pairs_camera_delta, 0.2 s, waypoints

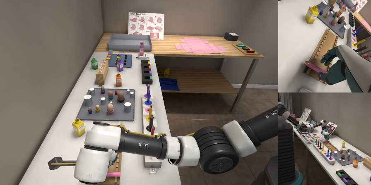R -130 269 589, -3 82 57, 0 -57 82, 25, tips 15 27 125, 24 67 126, 7 67 125, -10 40 66, -22 39 59. Base. Camera 620, 3 -82 -57

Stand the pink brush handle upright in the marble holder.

position x=-1 y=+14 z=+10 rotation rx=+0.0 ry=-0.2 rz=-0.2 thumb thumb_x=+0 thumb_y=-1 thumb_z=+0 index index_x=+1 index_y=+0 index_z=+0 middle middle_x=+0 middle_y=+0 middle_z=+0 ring ring_x=+0 ring_y=+0 ring_z=+0 little little_x=+0 little_y=+0 little_z=-1 | base forward=+0 left=+0 turn_left=+0.0
